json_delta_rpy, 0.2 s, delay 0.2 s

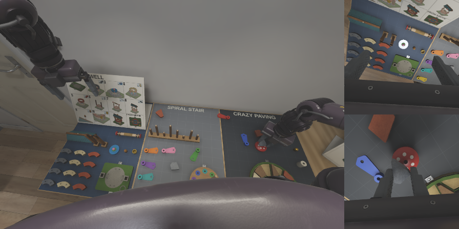R 317 -511 63, 0 0 -100, -75 -66 0, 30. L 497 278 346, 0 0 -100, 0 -100 0, 110. Base. Head -8 56. Camera 125 -12 703, 55 -8 -83, -14 -99 0

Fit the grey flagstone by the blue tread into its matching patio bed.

{"right": {"position": {"x": -40.6, "y": -11.1, "z": -0.9}, "rotation": {"roll": 0.0, "pitch": 0.0, "yaw": 15.6}, "grip": 0.18}}
